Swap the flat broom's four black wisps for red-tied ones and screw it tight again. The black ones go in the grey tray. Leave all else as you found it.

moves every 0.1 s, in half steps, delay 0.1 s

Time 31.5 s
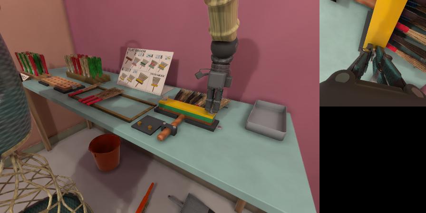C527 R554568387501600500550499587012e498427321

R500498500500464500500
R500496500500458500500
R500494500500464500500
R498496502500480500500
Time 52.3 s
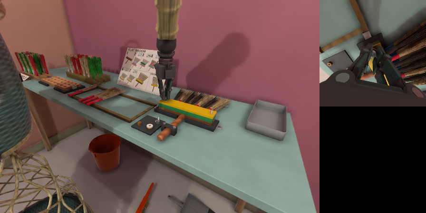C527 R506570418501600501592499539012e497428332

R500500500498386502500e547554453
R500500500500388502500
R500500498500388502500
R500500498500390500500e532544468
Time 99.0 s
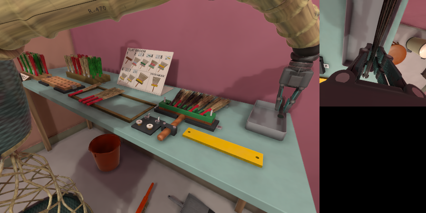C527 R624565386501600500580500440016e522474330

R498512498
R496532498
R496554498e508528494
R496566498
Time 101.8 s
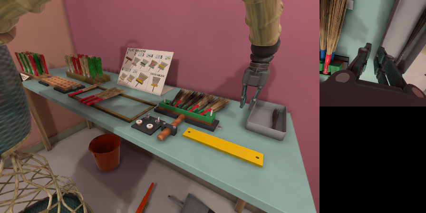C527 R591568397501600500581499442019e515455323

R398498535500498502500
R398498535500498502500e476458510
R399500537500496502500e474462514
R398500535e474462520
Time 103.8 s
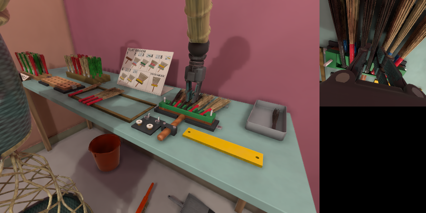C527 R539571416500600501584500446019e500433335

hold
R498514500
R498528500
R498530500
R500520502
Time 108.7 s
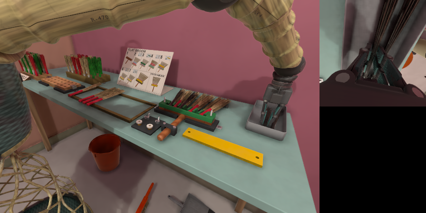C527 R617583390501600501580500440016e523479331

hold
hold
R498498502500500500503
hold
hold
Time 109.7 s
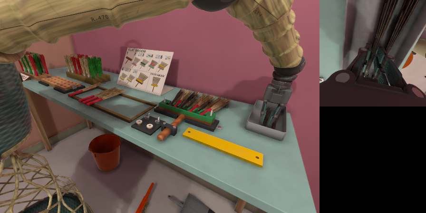C527 R617583390500600501580500440019e523479331

R492444502
R482432506
R458442515
R434460521498498500500
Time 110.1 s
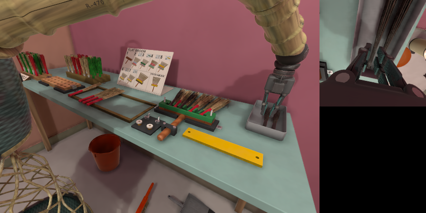C527 R614571391501600501580500440019e521472329

R414480529498496500500e480438480
R402492533500494500500
R398498533500494502500
R398498533500494502500
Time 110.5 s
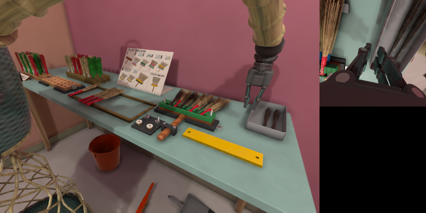C527 R596568398501600500582499443019e517458325

R398498535
R396498535500496502500e476456504
R396498533500494502500e476460508
R398500533500494500500e474462512
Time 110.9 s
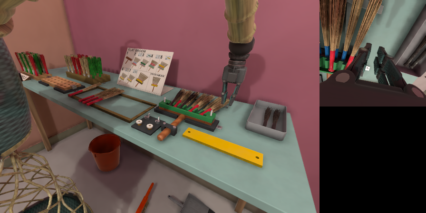C527 R574568405501600500584499446019e511447326

R398500535500496500500
R398500535500496502500
R398498533500494502500
R400500533500494502500e474468526
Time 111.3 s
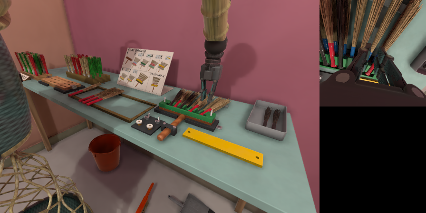C527 R552568413501600501586499449019e505438330

R410504531500496502500e478476526
R424510527500496502500e480484528
R448514517e488494522
R470512510500498500500e496500514
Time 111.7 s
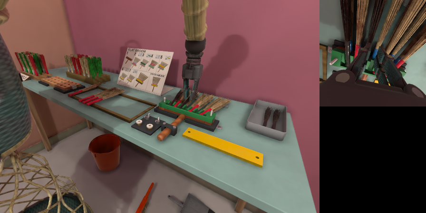C527 R534570419501600501588500452019e499432336

R488508504
hold
hold
hold
hold
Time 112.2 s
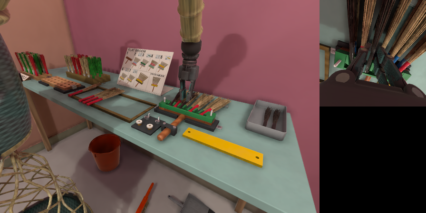C527 R532571420501600501588500452019e499432338

hold
hold
R500500500
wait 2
R498514500
R498528500
R498530500
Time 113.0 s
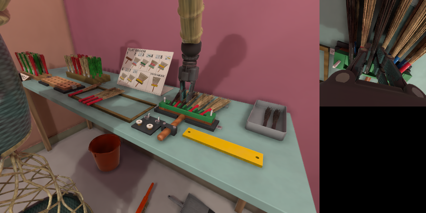C527 R532573420501600501588500452019e499432339

R500520500
R498510500
hold
hold
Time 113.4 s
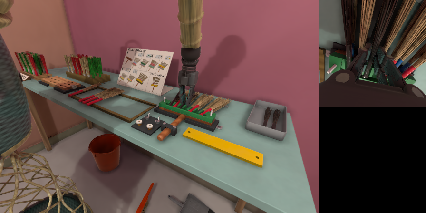C527 R532577420501600501588500452019e500435341

R500500500500500500495
hold
hold
hold
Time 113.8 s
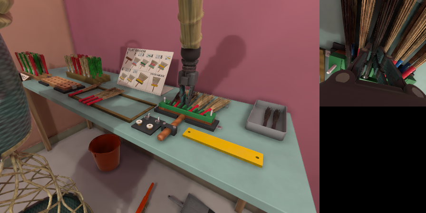C527 R532577420501600501588500452016e500435341

R498498502
R498498502500500500497
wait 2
R500492500
R500480500
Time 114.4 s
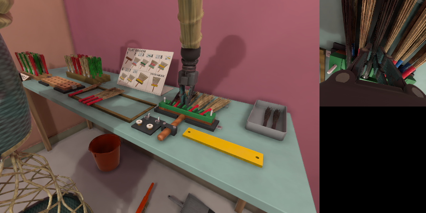C527 R532577420501600501588500452016e500435341

R504460498
R512444496
R534444490500502500500
R560458481500504500500e513506462
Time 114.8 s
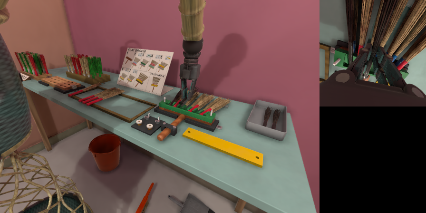C527 R534568419501600501588500452016e498431338

R586480475500504500500e528524464
R602496469500506500500e534536472
R608502467498506500500e534540478
R606502469500506500500e532542482
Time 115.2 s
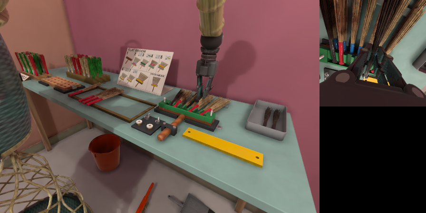C527 R553564413500600501586500449016e503435330

R606502469500506498500e530544486
R608500469500506498500
R606500467500506498500
R606502469500506498500
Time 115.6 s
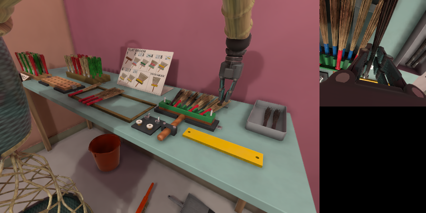C527 R576564406500600500584500445016e510445326

R606502469500506498500
R606502469500506498500
R598508471500504498500e526560510
R586520475500504498500e526566512
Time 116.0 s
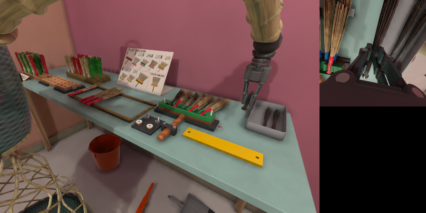C527 R599565399500600500581500442016e515456327

R560546483
R534566492500502498500
R512568498
R500556500
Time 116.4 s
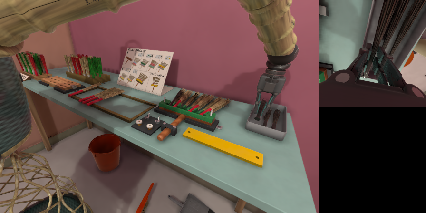C527 R611576395500600500580500440016e520470330

R496536502
R496520500
hold
R500500500
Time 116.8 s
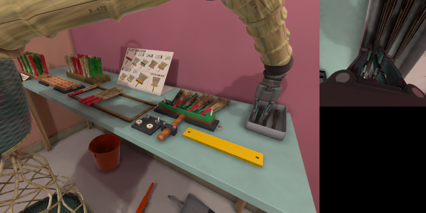C527 R611583395500600500580500440016e521474332

hold
R498498502
hold
hold
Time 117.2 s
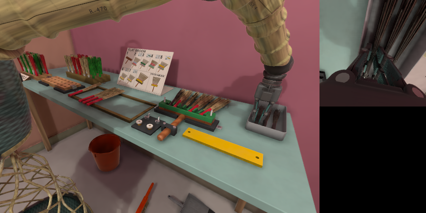C527 R611583395500600500580500440016e521474332

hold
R498496500
hold
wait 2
R498498500500500500503
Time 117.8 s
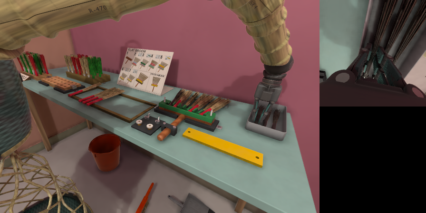C527 R610583395501600500580500440016e521474332

hold
hold
hold
hold
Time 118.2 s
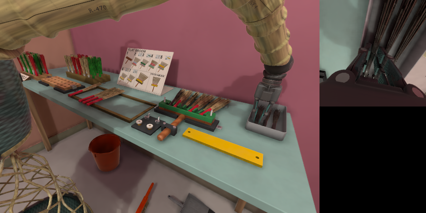C527 R610583395500600500580500440019e521474332

hold
R498482502
R496464502
R490442504
R476430506500498500500
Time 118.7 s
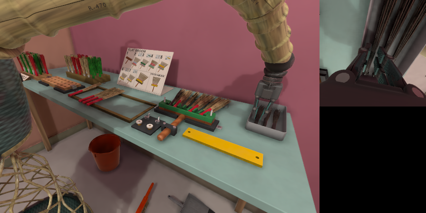C527 R610580395500600500580500440019e521472331

R450442517500496500500e484444478
R424466525500494500500e480440482
R406486531498492500500e478442488
R397494537498490500500
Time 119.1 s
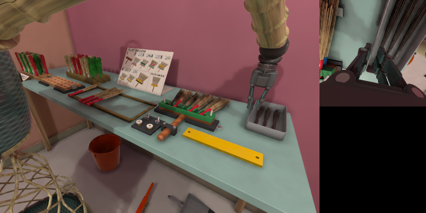C527 R601569398501600501582500442019e517460327

R393498539500490500500
R391498538500490502500
R392498535500492502500e476458506
R393500537500492502500e476462510
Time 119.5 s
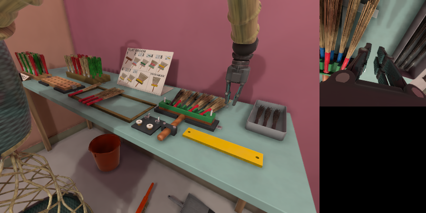C527 R578568407501600500586499448019e511448328

R393500537500490502500e474462516
R393498537500490502500e472462520
R393498537500490502500e472466524
R393498537500490500500e470468528
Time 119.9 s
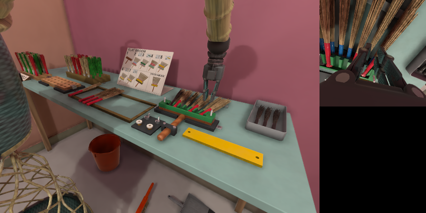C527 R555568415501600500589499454019e506439331

R393500537500490500500
R395500537500492502500
R402504533500492502500
R414510529500492502500
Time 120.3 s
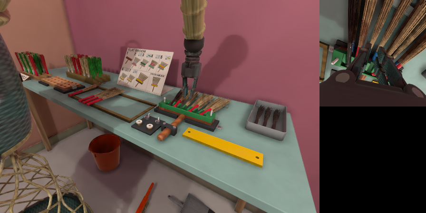C527 R532568423501600500592499460019e498432339

R442512521500494502500e488496524
R468512512500496502500e500504514
R488508504e504504504
R496504500e502502500
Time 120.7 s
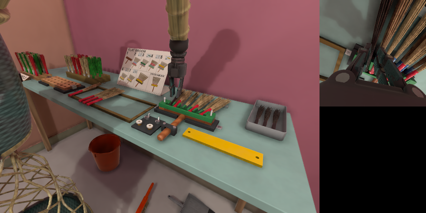C527 R519571428501600500594499465019e495429345

Re502502498
hold
hold
hold
R500500500
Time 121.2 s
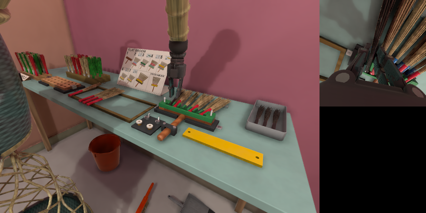C527 R519571428500600500594500465019e495430345

R502502500
hold
hold
hold
hold
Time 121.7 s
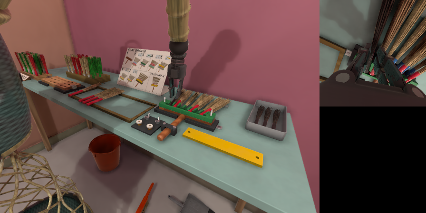C527 R519572428500600500594500465019e495430345

R498512500
R498526502
R498530502
R498522500
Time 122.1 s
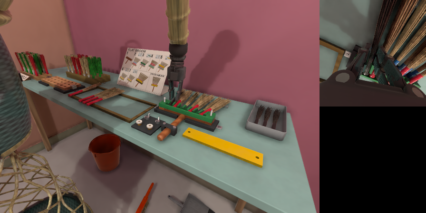C527 R519575428500600500594500465019e496431347

R498510498
hold
hold
R500500500500500498495
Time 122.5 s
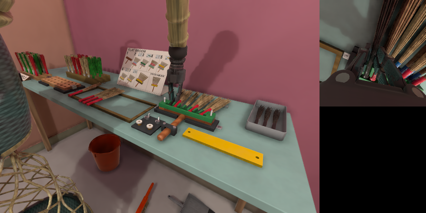C527 R519577428500600500594500465019e496433348

hold
hold
hold
R500500502500500500497
hold
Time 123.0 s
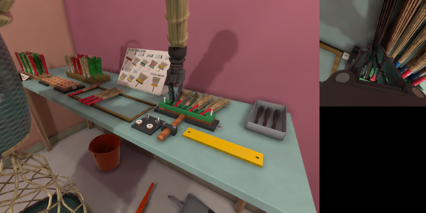C527 R519577428501600500594499465016e496432348

hold
hold
R500492500
R500482500
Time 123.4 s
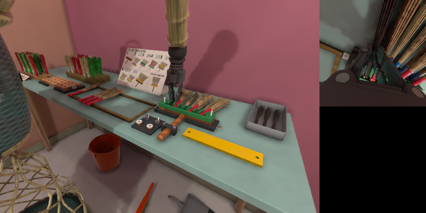C527 R519577428501600500594499465016e496432349

R500464498e500488474
R506448496e498482464
R528444490500502500500e501484460
R550454483500504502500e507494460
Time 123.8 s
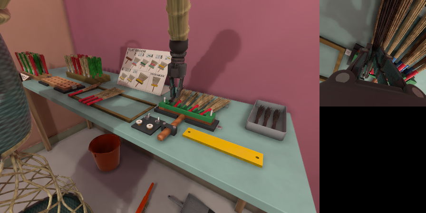C527 R520569427501600500594499465016e495430344

R574474475500506502500e519510460
R590494467500508500500e528522464
R600502465500508500500e532528468
R600502465500510500500e532532470
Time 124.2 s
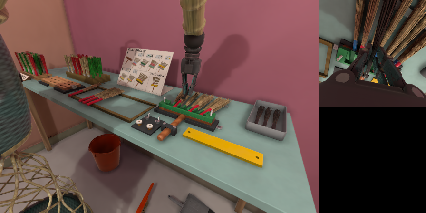C527 R537564421500600500592500460016e499431335

R600500465500510498500e530532472
R598500465500508498500e528532476
R598500465500508498500e526534480
R600500465500508498500e526536484
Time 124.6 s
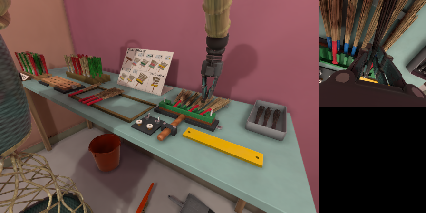C527 R558564413500600501589500454016e505438329

R600502467500508498500e526540488
R598500467500510498500
R596502465500510500500
R598500465500508498500
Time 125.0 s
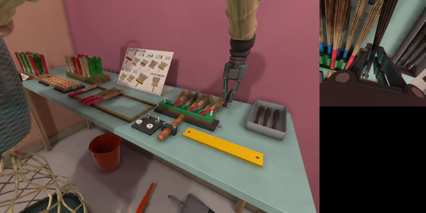C527 R580565405500600501586500448016e511447326

R600500465500508498500
R598500467500508498500e524552506
R594506469500508498500e524558508
R584514471500508498500e522560514
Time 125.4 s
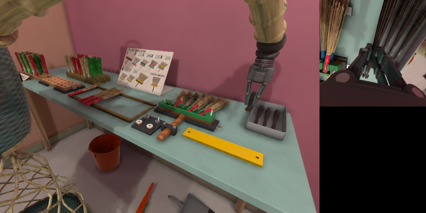C527 R601565397500600500582500443016e516457326

R564530479500506498500
R540546487500504498500
R518552496
R504546500
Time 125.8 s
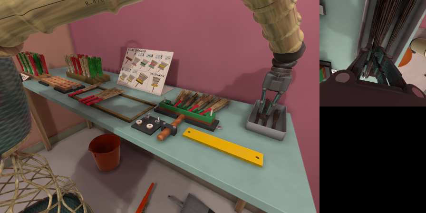C527 R614573392500600500580500440016e520470329

R498530502
R496516500
R496506502
hold
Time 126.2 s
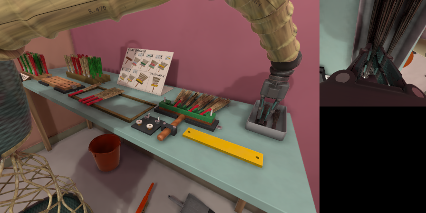C527 R614579393500600500580500440016e522474331

hold
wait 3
R498496500
hold
R498496500
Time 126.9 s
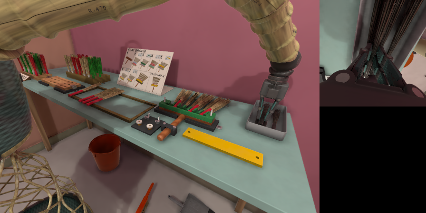C527 R614579393501600500580500440016e522474331

hold
hold
R498498500500500500503
hold
hold
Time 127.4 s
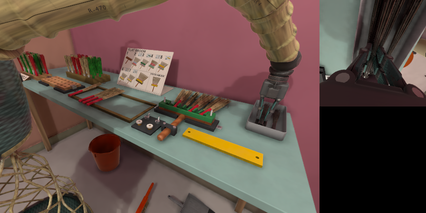C527 R614579393500600500580500440019e521474331

hold
R498490502
R498478502
R498456500
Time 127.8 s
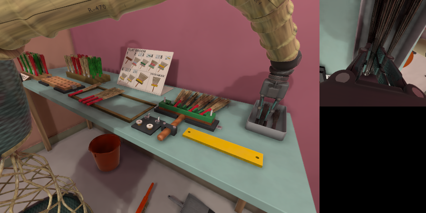C527 R614578393500600501580500440019e521474331

R492436500500500500504
R472432504
R446442509e482438470
R420466511e480434464
